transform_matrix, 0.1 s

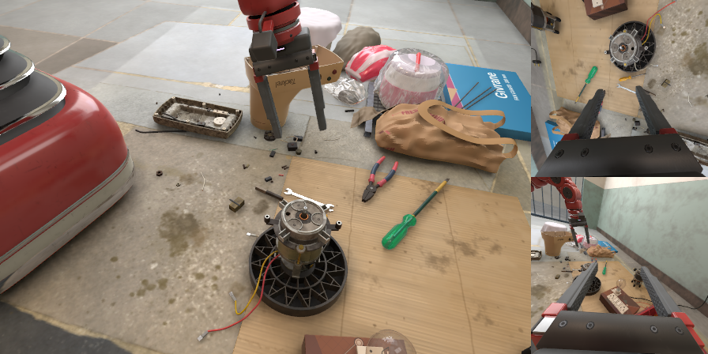R 677 -183 389, 32 94 -7, 93 -30 21, 80. L 611 264 276, 31 4 -95, -86 -43 -29, 60. Camera 772 -127 572, -35 62 -70, 86 51 2
right matrix: -0.181 0.929 0.323 0.677 0.134 -0.302 0.944 -0.183 0.974 0.214 -0.070 0.389; gripper: 0.080
left matrix: 0.417 -0.855 0.307 0.611 -0.903 -0.427 0.040 0.264 0.097 -0.294 -0.951 0.276; gripper: 0.060

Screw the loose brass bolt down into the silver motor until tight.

done
